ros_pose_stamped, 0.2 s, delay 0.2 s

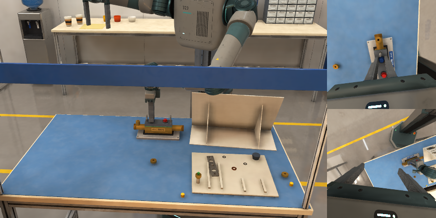R 384 -436 518, 0 0 -100, 0 100 0, 128. L 428 -75 92, 0 0 -100, -87 -49 -1, 23. Base. Camera 1619 788 889, -74 -49 -45, -55 83 0
right_pose: {position: {x: 0.3844, y: -0.4363, z: 0.5185}, orientation: {x: 0.000, y: -1.000, z: 0.000, w: 0.001}}
right_gripper: {position: 0.1280}
left_pose: {position: {x: 0.4276, y: -0.0749, z: 0.0920}, orientation: {x: -0.864, y: 0.504, z: -0.001, w: 0.003}}
left_gripper: {position: 0.0234}
base: {forward: 0.0000, left: 0.0000, turn_left: 0.000}

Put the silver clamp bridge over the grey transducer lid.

right_pose: {position: {x: 0.3843, y: -0.4362, z: 0.5186}, orientation: {x: 0.000, y: -1.000, z: 0.001, w: 0.001}}
left_pose: {position: {x: 0.4286, y: -0.0685, z: 0.1131}, orientation: {x: -0.864, y: 0.504, z: -0.001, w: 0.003}}
left_gripper: {position: 0.0229}
base: {forward: 0.0000, left: -0.0002, turn_left: 0.000}
